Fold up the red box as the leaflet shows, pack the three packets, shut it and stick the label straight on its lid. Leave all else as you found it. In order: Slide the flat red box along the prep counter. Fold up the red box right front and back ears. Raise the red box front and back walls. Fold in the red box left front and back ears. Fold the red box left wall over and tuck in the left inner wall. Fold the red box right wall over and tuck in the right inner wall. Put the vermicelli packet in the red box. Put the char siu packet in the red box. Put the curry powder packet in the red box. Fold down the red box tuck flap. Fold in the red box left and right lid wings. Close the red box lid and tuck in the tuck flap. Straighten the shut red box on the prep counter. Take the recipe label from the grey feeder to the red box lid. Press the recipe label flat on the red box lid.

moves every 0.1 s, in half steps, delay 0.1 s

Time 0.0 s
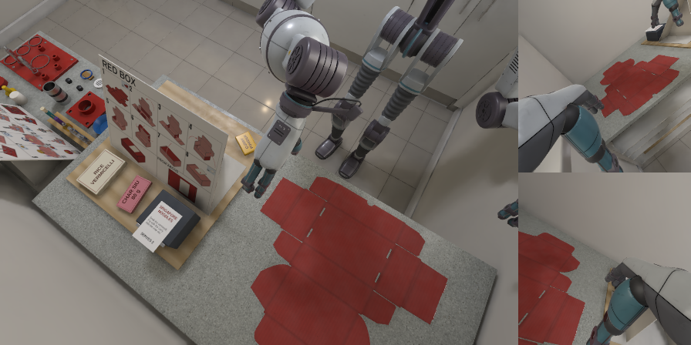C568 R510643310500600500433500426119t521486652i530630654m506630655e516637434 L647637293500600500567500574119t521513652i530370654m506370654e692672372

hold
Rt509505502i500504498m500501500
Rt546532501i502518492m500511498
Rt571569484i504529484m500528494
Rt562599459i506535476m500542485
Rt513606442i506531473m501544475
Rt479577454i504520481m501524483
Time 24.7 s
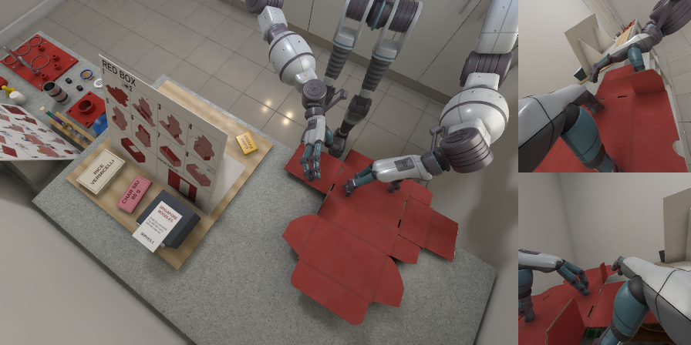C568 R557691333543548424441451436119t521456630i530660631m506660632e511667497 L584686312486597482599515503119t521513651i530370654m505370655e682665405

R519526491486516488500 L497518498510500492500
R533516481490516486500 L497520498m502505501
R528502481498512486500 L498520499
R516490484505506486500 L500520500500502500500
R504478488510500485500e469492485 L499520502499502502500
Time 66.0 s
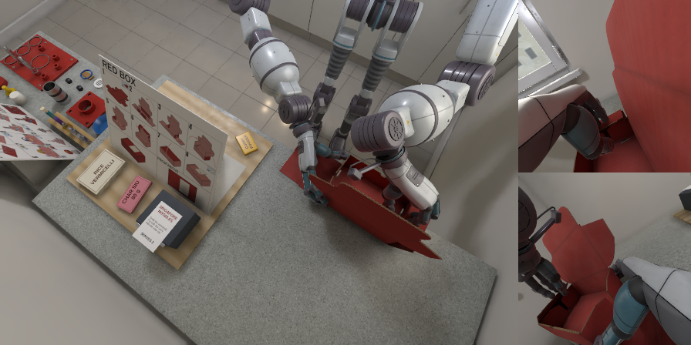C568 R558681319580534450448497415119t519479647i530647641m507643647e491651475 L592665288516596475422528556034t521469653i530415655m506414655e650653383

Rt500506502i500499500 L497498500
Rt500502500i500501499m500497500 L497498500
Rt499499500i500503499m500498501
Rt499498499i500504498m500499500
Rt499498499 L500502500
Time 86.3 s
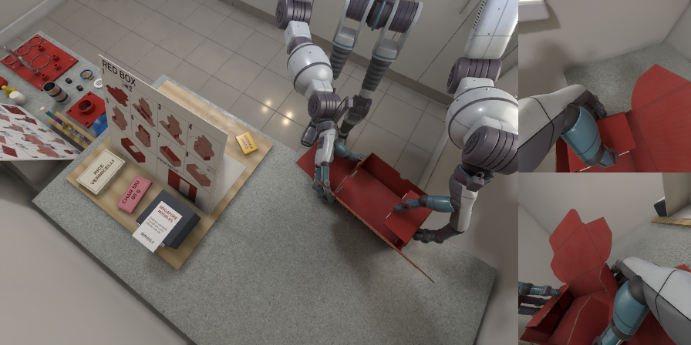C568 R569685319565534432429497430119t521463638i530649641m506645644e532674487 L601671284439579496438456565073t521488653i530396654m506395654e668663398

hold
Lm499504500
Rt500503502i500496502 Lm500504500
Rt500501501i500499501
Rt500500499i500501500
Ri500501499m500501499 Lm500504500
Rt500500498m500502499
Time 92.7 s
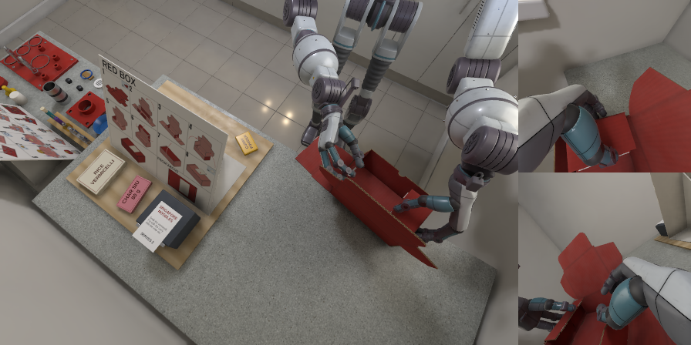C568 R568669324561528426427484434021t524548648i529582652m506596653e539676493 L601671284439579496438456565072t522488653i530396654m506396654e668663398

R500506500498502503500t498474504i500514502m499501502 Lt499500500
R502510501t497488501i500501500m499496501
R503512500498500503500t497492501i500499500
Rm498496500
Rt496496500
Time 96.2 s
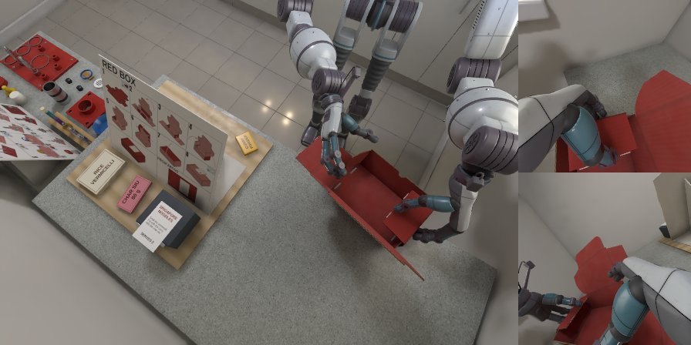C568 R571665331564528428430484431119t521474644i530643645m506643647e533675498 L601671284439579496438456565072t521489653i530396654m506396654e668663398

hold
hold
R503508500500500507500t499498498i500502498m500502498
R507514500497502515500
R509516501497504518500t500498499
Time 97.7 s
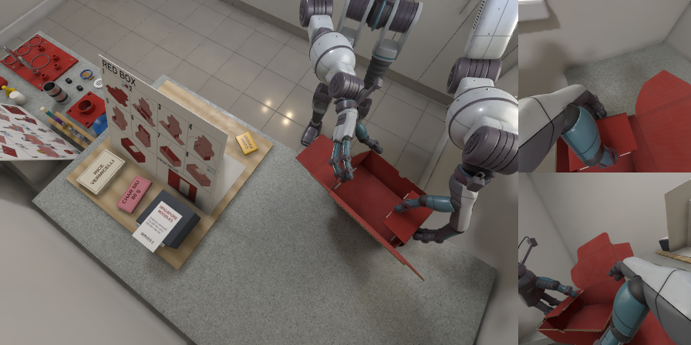C568 R577673327549541423427471438119t522471643i530645644m506645645e556678497 L601671284439579496438456565072t521488653i530396654m506396654e668663398

R494498501i500494504m500495503e493498500
R495498504m500495503e493500503
R497500505499500502500t500503503i500495504m500495504e497500505 Lt501500499
R497500505t500506504i500493505m500493505e499500504
R495496504499502502500t500508505i500495503m500495503e500500503
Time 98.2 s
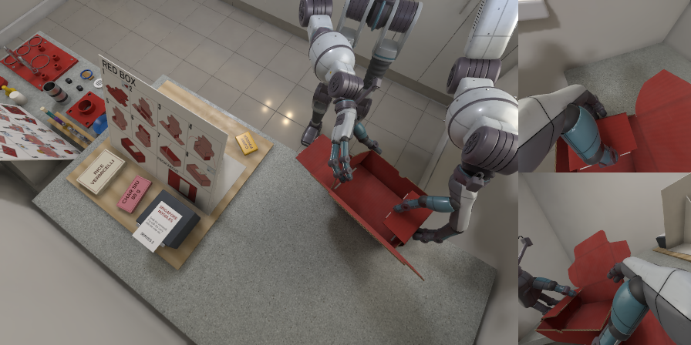C568 R576673328549541423426472438119t521477647i530638649m506638650e555678498 L601671284439579496438456565073t522489654i530396654m506396654e668663398

R496500502i500494503m500495503e502500504
R497500500t500506503i500494503m500494503
Rt500503501m500491502 Lt499500500
R498502499499500502500i500494502m500494501
Ri500493501m500495500
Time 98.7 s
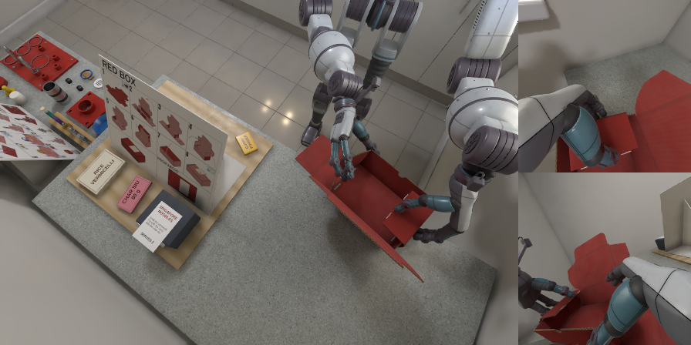C568 R575672328548541423426472439119t521485651i530629654m506627655e555678498 L601671284439579496438456565072t522488653i530396654m506396654e668663398

R498500499499502502500i500491501m500494500
Rm500491500
R500500497i500496500m500495500
R500500497i500497500m500495500
Ri500497500
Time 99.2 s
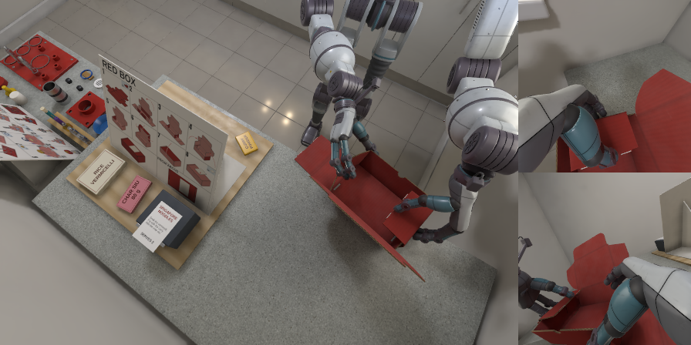C568 R574672328547541422426471440113t521485651i530618655m506618655e556678498 L601671284439579496438456565072t522488653i530396654m506396654e668663398

Rt500507502
Rt501523505i500489501m500494500 Lt499500501
Rt501537505i500479501m500490499
Rt502537503i500479501m500489500
Rt501531499i500480498m500486499 Lt499499500
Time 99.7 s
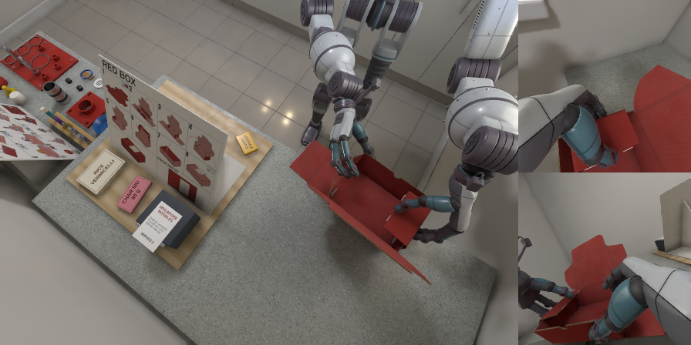C568 R574673328547541422426471440064t522518657i529598656m506607654e556678498 L601671284439579496438456565073t521489654i530396654m506395654e668663398

Rt500483496i500516498m499507500
Rt499469495i500523499m499512500
Rt499470496
Rt500490498m500505500
Rt500501501m500499501 Lt499498499
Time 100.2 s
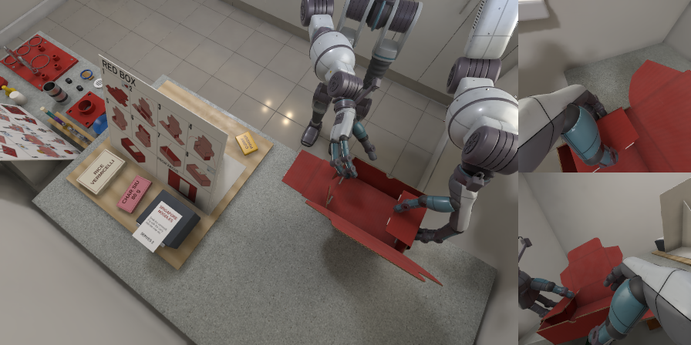C568 R574672327547541422426471440096t521498652i529615655m505615654e556678498 L601671284439579496438456565073t521489654i530396654m506395654e668663398

R500492503t500505501m500499500
R501480506t500508501i500497500m500497500
R497466505t500501500i500501500m501500500 Lt499499500
R492458501t500504500i500498500m500499500
R481464492502492497500t500498500i501500500m500501500
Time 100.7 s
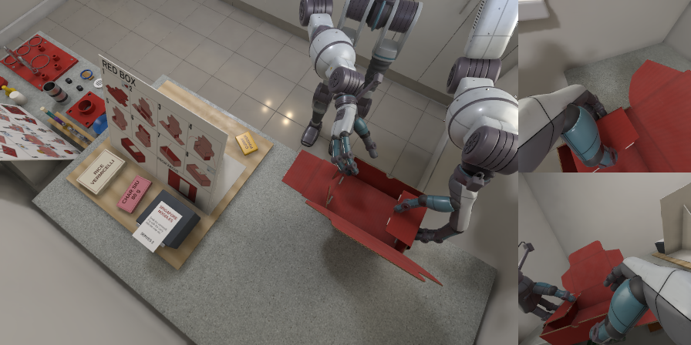C568 R574666328547541422426471440089t521504653i529614655m506613655e554678498 L601671284439579496438456565072t521488653i530396654m506395654e668663398

R470482476506482492500t500499500i500499500
R457494467506474487500
R455498463508470486500
R454500465508470486500
R457498465506470487500
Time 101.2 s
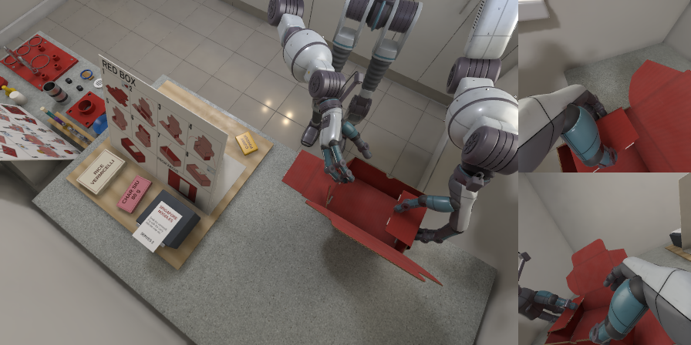C568 R565664321566539436438481424090t521503653i530613655m506614654e516668485 L601671284439579496438456565072t520488653i530396654m506395654e668663398

R463500469505478489500 Lt501500500
R472502473503488495500
R483508478 Lt501501500
R491504479
R494510484
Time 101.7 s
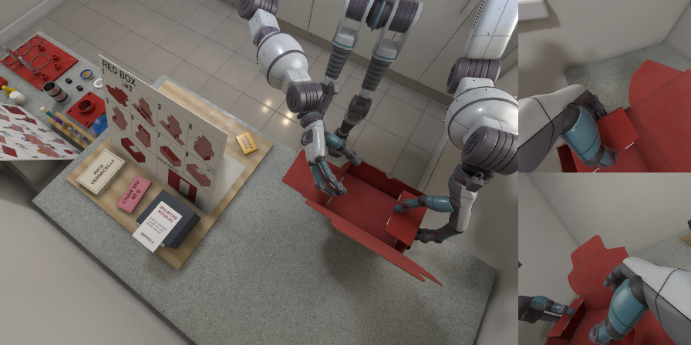C568 R559665315574537445445486417090t521503653i530613655m506614654e498656475 L601671284439579496438456565072t521488653i530396654m506395654e668663398

R497516490
R497520498
R500520500e503502502
R502514501e502502501
Re502502501
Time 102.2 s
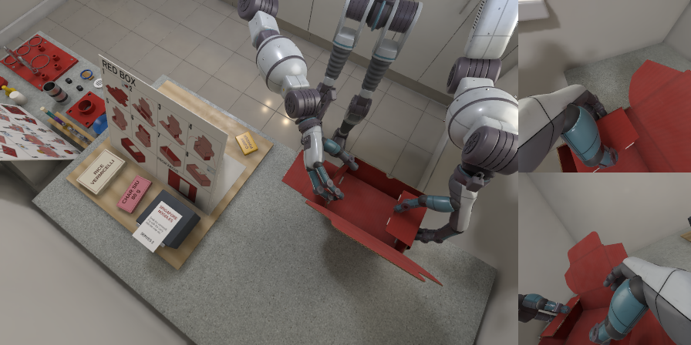C568 R559669314574537444445486417090t521503653i530613655m506614654e498656474 L601671284439579496438456565072t522488653i530396654m506395654e668663398

hold
hold
hold
R499494502496500495500
R497488505492500490500
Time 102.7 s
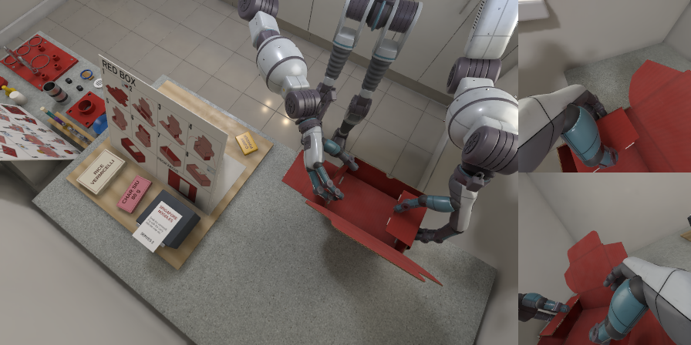C568 R559668314575536444445486418090t521503653i530613655m506614654e499657475 L601671284439579496438456565073t522488653i530396654m506395654e668663398

R495492504490502486500
R496498502488502482500
R499504502487500481500
R500502500485500482500
R498502499487500484500 Lt499500500
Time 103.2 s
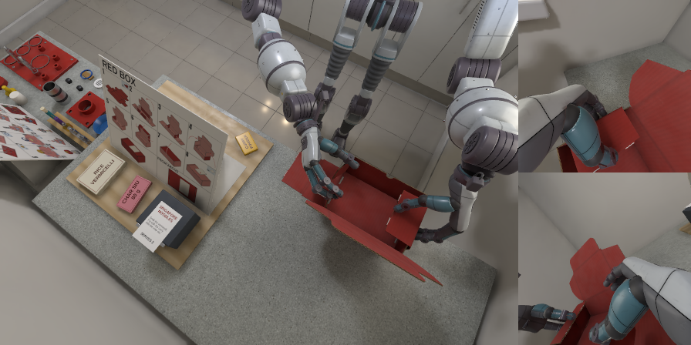C568 R559667314578519441443485419090t521503653i530613655m506614654e502660477 L601671284439579496438456565073t522489653i530396654m506395654e668663398

R499504502488500482500
R499512502
R502522501
R501516498498500499500
Lt499499501
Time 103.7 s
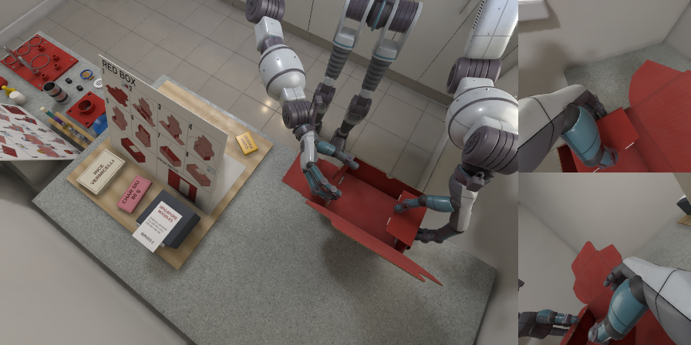C568 R558669315580508440442486420090t524503653i530613655m506614654e504661477 L601671284439579496438456565073t521489653i530396654m506395654e668663398

hold
R500506500t496499500
Rt495500500i500501500m500499500 Lt500500499
R503506500t496502500i500497500m500497500 Lt500500499
R503506500498500499500t497503500i500499500m500499500
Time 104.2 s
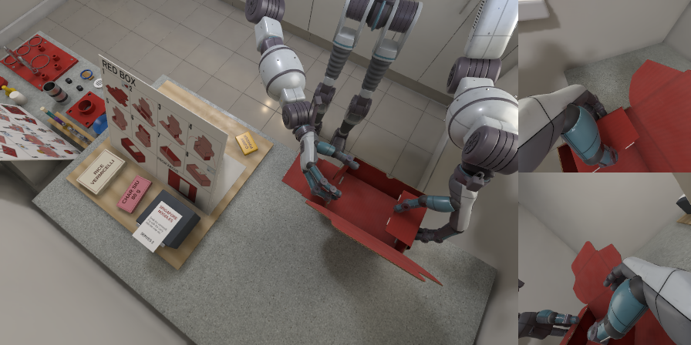C568 R558669315580508440442486420089t524504654i530613655m506613654e504661477 L601671284439579496438456565072t521488653i530396654m506395654e668663398

R503506500496500499500t497507500i500497500m499498500
R503506500t497509500i500495500m499497500
R503506500498502503500t497508500m499496500
R500506500498502503500t497507500i500495500m500495500
R500508500t497506499i500495500m500493500
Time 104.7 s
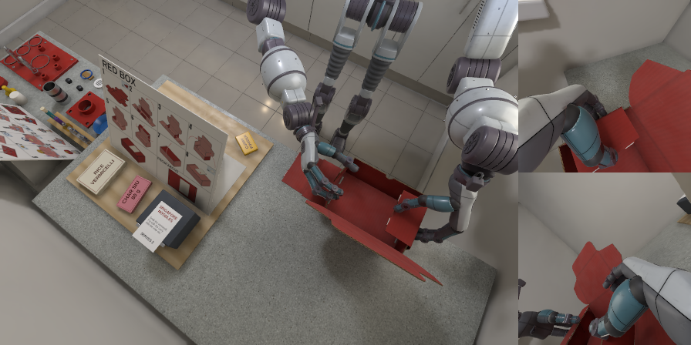C568 R559669315579507440441484421075t526514654i529607655m506611654e506662477 L601671284439579496438456565073t521488653i530396654m506395654e668663398

R500508500496502502500t496505499i500495500m500493500
Rt496505499i500495500m499492500
R502508501498502503500t496505499i500494499m499492499
Rt496505499i500494499m499492499
R500508500498502503500t496506500i500495500m500492500 Li500501500
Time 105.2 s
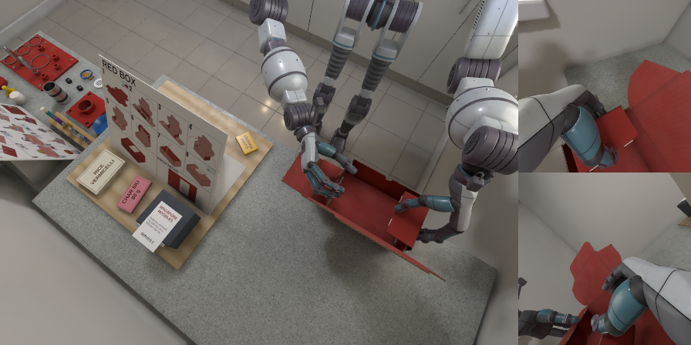C568 R559669315579507439441481422057t526523653i529598654m506602654e508663478 L601671284439579496438456565073t521488653i530395654m506395654e668663398

R500508500496502502500t496505500i500495500m500493500
R502510501496502502500t496505500i500496500m500493500
R502508501498502503500t496505499i500495499m499493499
R502508501497502505500t496504499i500495500m499493499 Li500502500
R500510503495502504500t496504499i500495500m499494499
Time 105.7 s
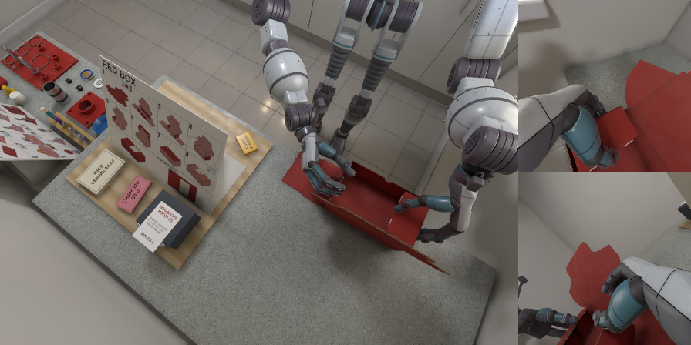C568 R559670315577507437440477423040t526531652i529590654m506595654e510664478 L601671284439579496438456565073t521488653i530395654m506395654e668663398

R499510502495502504500m500494500
Rt496502500i500497500m500494500 Li500502501
R500508500t496502500i500497500
Rt496502500i500497500m500495500
Rt496500500 Li500502500
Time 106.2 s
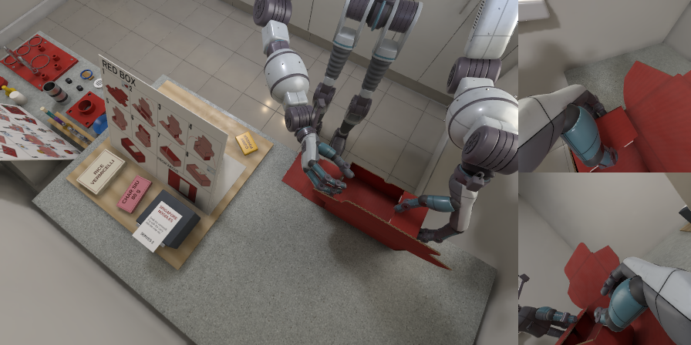C568 R559670315577507436440474424030t525536652i529585654m506589654e511665478 L601671284439579496438456565072t521488653i530396655m506395654e668663398

Rt497497501
Rt497495501i501501501m499498500
Rt496494501i501502501m499499500 Lt500499500i500500499
R500506500504500498500i500502500 L499500502502494501500t500495500i500499499m500504500
R500508500508500496500 L499498504500484503500i500499500m500505500
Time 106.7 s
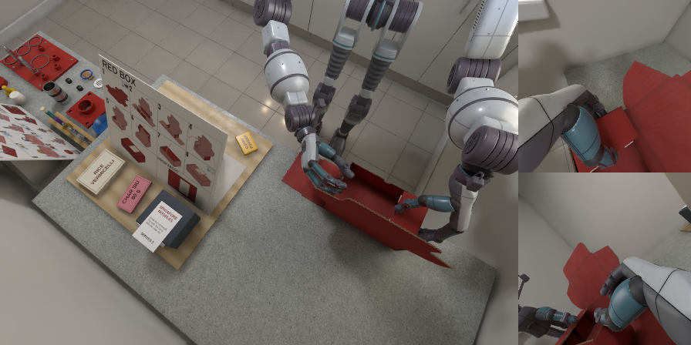C568 R559670315577507437440475424033t525534653i530586655m506588655e511665478 L601671284439579495437456564071t521487653i530396654m506396654e668663398

R500510500509500494500t497496501i500501500 L501496506499478504500t500495500
R500510500512502494500t497496500i500501500 L501496506499478504500t500496500m500499500
L501498506500478503500t500496500e485508511
L502498504502476504500t500499500i500501500m500501500
L499498502500482503500t500490499i500508499m500506499
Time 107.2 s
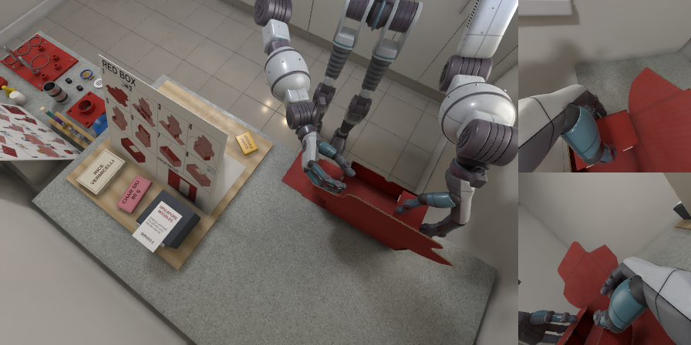C568 R559670315577508436438481423037t525530653i530587654m507588655e512665479 L602670285438577483427453550065t522481653i530395655m506396654e663666402

Lt501477496i500516498m500511498
Lt503465492i500523497m500515498
Rm499500500 Lt502475493i500516498m500511498
Lt498521504i500494502m500502502
Lt497535506i500489502
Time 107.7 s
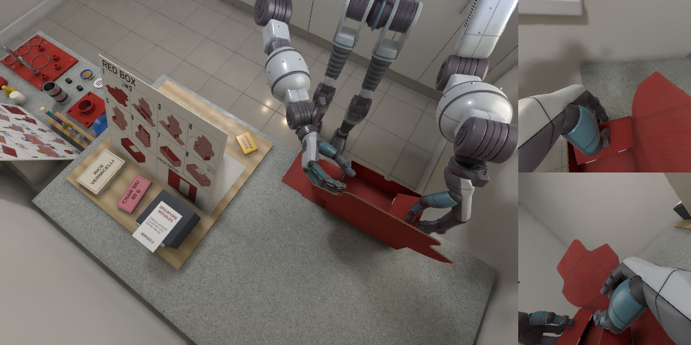C568 R559670315577508436438481423037t525530653i530587654m507588655e512665479 L602670285439577480426453548026t523455649i530413653m506405653e662666402

R498512499 L496502499i500488502
Lt500509500i500497500
Lt500497500i500501500
Lm500503499
L497504500500500503500t500497500m500504499
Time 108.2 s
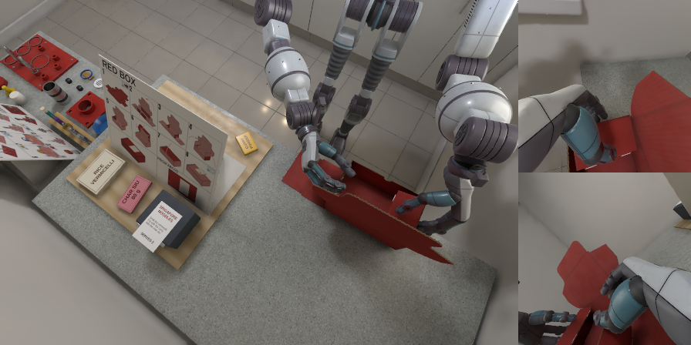C568 R559670315577508436438481424037t525530653i530587654m507588655e512665479 L602670285439577480426453548057t521481653i530404655m506403655e662666402

L495506504502500504500e513498499
L491514506500500497500t500497500i500504500m500502500e521498498
L490522503493502483500t500496500i500506500m500502500
L489530502486502471500t500496500i500506499m500501499
L487530501484502467500t500496500i500501500
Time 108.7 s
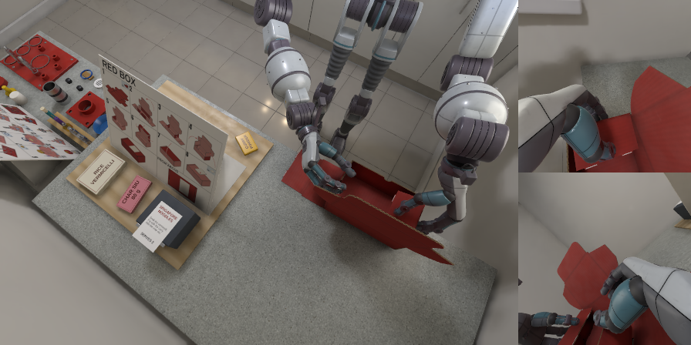C568 R559670315577508436438481424037t525530653i530587654m507588655e512665479 L601673286447582476422464550051t521476653i530408655m506402655e666665402

L490532500484502467500i500504499m500502499
L492532497487502469500t501483497i499514498m500507499
L496530495490502473500t502470492i499524494m500512498
L496526495492502477500t503467489i499526493m500512497e507494490
L495526497495502482500t502480493m500507498
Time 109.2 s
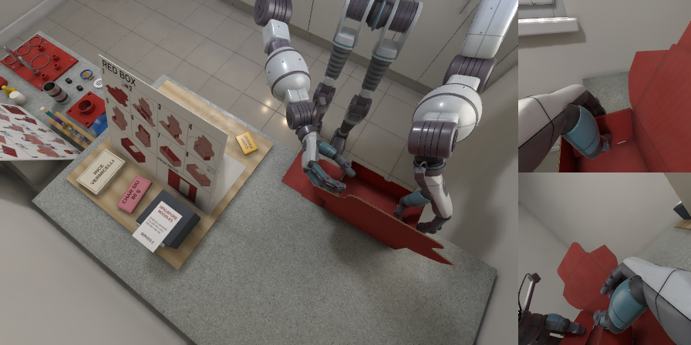C568 R559670315577508436438481423037t525530653i530587654m507588655e512665479 L602680285469589467416491554013t523451648i530421652m506414652e668665400

L497522498498500486500t501486495i500522493m500510498
L498522496501500488500t501490497
L499524494504502491500t500488496i500520494m500507499
L500524493506502492500t500485495i499521494m500505500
L501524491506502495500t502480492i499519494
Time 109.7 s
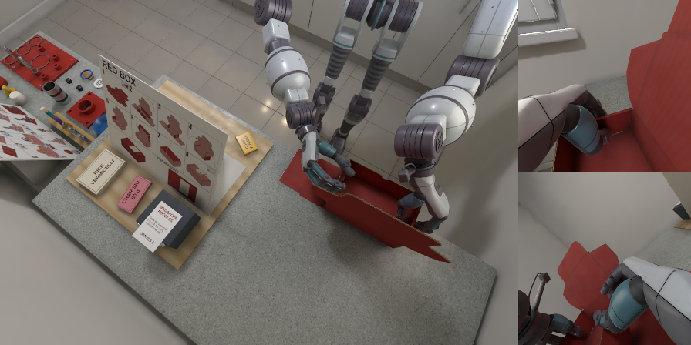C568 R559670315577508436438481424037t525530653i530587654m507589655e512665479 L602681284478591466416500554004t523450648i531427652m506424650e667663398

L501524491507502497500t502478492i499519494m500504500
L504524491t502477491i499520493m500504499
L505522489
L506520487
L506518487
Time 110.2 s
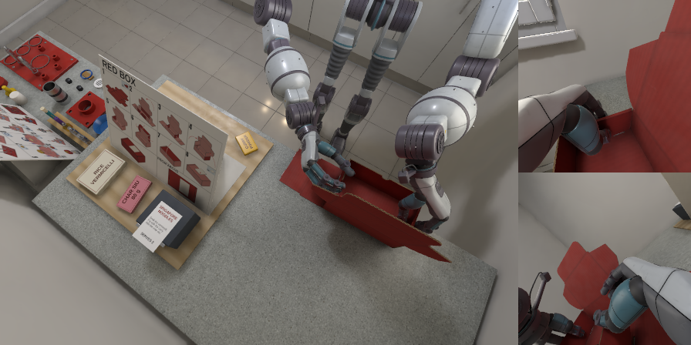C568 R559670315577508436438481424037t525531653i530587654m507589655e512665479 L603680284479592467416500554004t523452650i531429652m506427651e667663397

L506516487
L505514489
L505512489
L505508489
L505506489
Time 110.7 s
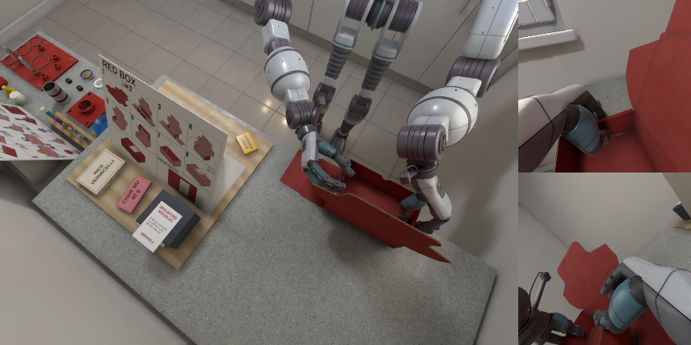C568 R559670315577508436438481424037t525530653i530587654m507589655e512665479 L603680284479592468416500554004t523452650i530429653m506427651e667663397

hold
L503506495
hold
Lt503472488i499522492m500505499
L505506496
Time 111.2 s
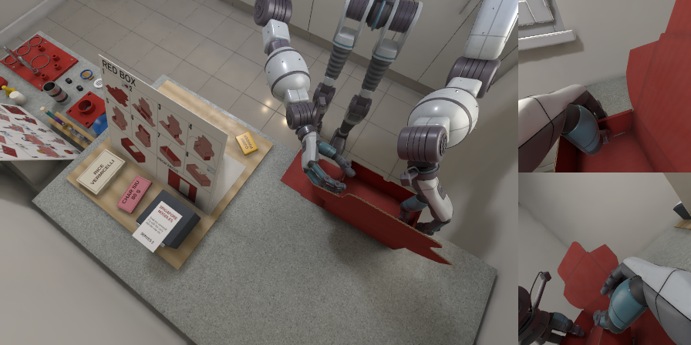C568 R559670315577508436438481424037t525530653i530587654m507588655e512665479 L603680283479592468416500554004t523452650i531429653m506427651e667663397

L505510496
L504518498
L501526498
L501534498
L502540497
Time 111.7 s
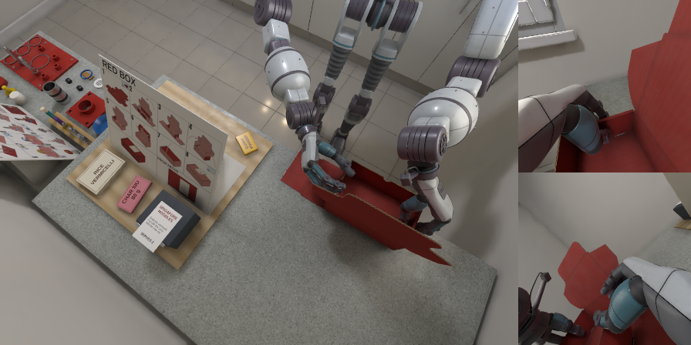C568 R559670315577508436438481424037t524530653i530587654m506588655e512665479 L604680283479592467416500554003t525453651i533430654m506428651e667663397

L502544497
L502544497
L501544496
hold
L501542496
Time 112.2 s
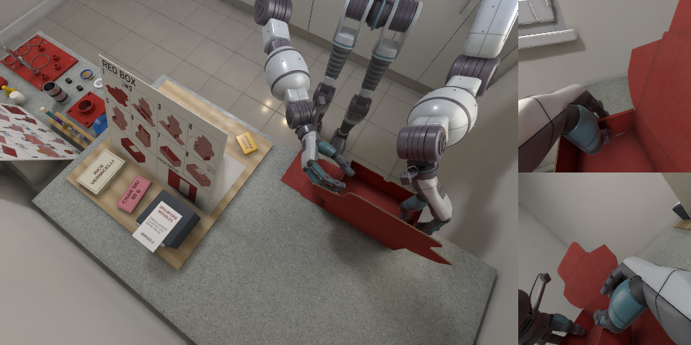C568 R559670315577508436438482424036t525531653i530587654m507589655e512665479 L604681283479592466416500554003t526452650i534430654m506428651e667663398

hold
hold
L501534496
L501526496e503498495
L501520496
L501516496t500478491i496516493m500503499
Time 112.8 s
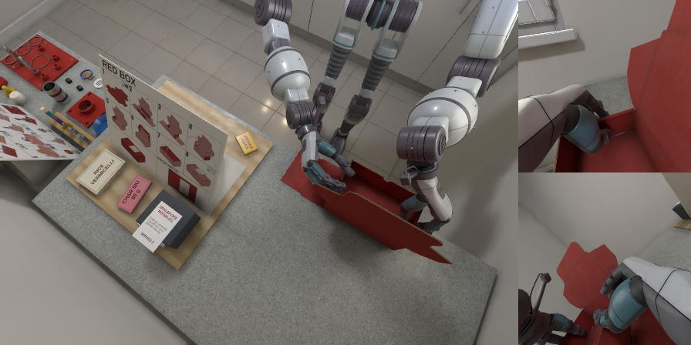C568 R559670315577508436438481424036t525531653i530587654m507589655e512665479 L604681283479592467416500554003t526452651i534430654m506428651e668663397

L501516496t500492497i498505498m500501499
Lt501500500i501500500m500500499
Lt501501500i501500500m500499500
Li501500500
Lt500500499i500499500m500499501
